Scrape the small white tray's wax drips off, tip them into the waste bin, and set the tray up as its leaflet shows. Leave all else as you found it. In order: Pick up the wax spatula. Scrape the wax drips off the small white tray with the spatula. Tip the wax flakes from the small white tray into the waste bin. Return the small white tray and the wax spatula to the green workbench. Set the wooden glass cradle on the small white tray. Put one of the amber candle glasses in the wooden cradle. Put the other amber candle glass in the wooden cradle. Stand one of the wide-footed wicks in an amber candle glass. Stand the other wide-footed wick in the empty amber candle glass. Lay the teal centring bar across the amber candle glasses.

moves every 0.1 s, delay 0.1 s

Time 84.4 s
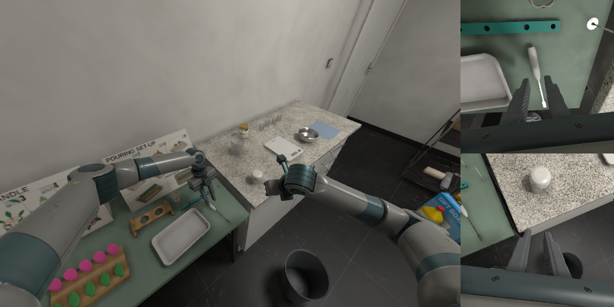C541 R546648356493589545599501513024e626613299 L476679366519596480574499567028e407587321 E494541

L476467497505520505540
L471471496506521504540
L466477496506521504515
L463481496507521503500
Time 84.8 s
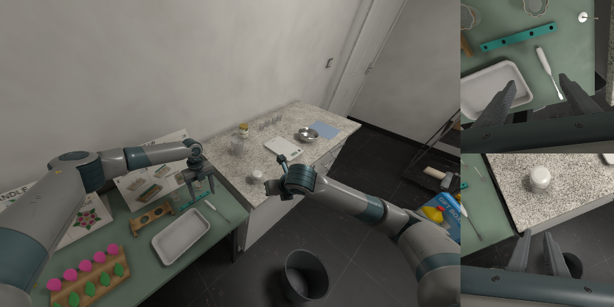C541 R545648356493589545599501513024e626613299 L467668365509598484589500546083e399578321 E494541

L461486496507520503500e474483492
L460489496507520503500
L460493496507520502500
L460495496507520502500
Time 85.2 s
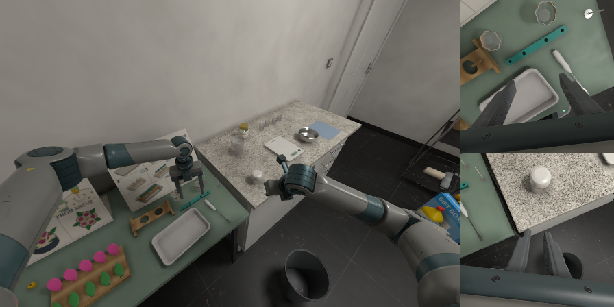C541 R546648356493589545599501513024e627613299 L453664364502600492597500523083e389573317 E494541

L460497496508520501500
L460498496508521501500
L460499496508521500500
L461499496507520500500e469493477
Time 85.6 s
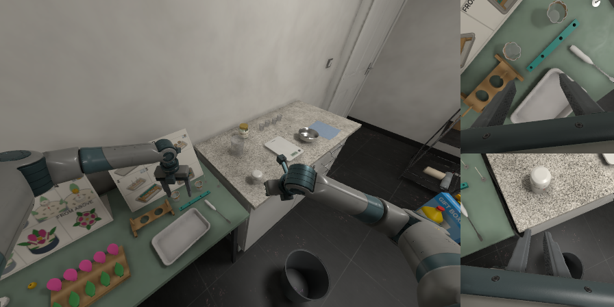C541 R546648356493589545599501513024e627613299 L439664363500600501600500497083e377571309 E494541

L461499496507520499500e469493475
L462498496508520499500e469493473
L462499495508520498500
L462499495508520498500
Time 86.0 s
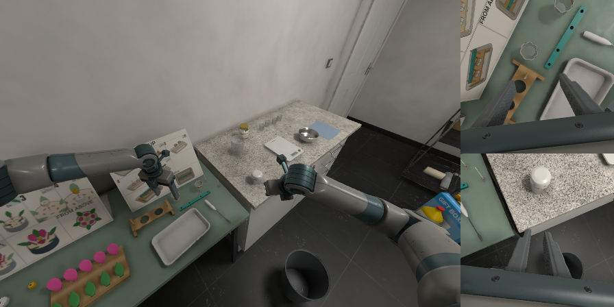C541 R546648356493589545599501513024e627613299 L425664362503599510596500472083e365568299 E494541

L462499495507520497500
L463498494507520497500
L464498493507520496500
L465499491507521496500
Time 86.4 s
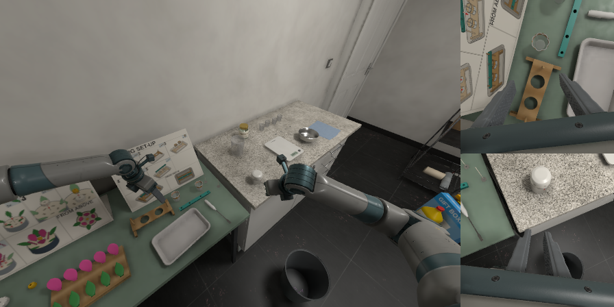C541 R546648356493589545599501513024e627613299 L412664360511598517586500449083e355567286 E494541

L469499486507521495500
L476501481506520495500
L488510479506521495500e486501474
L499521480505520495500
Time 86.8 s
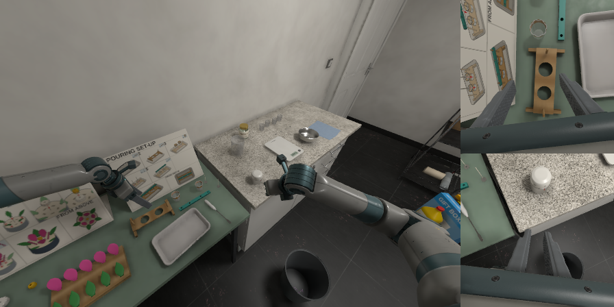C541 R546648356494589545599501513024e627613300 L403665355521595521570500428083e347567274 E494541

L504529486504514496500
L504529493502507498500
L502520498
hold
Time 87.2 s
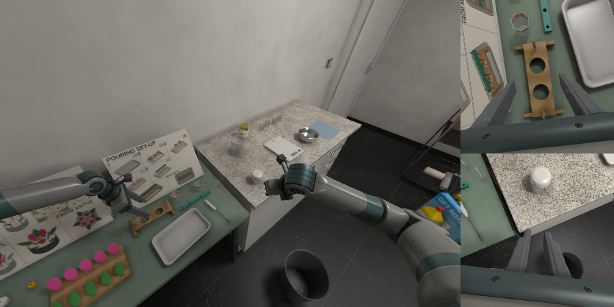C541 R546648356494589545599501513024e627613300 L404674351527594521560500420083e347571272 E494541

L501501499500500500500
L501499498
hold
L500500499
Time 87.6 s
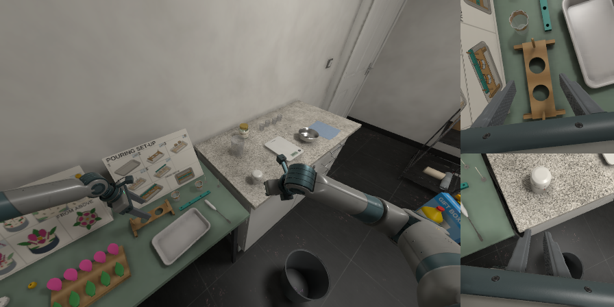C541 R546648356494589545599501513024e627613300 L404675351528594521560500420083e347571272 E494541

L502507500
L503515500
L505526500
L505533500
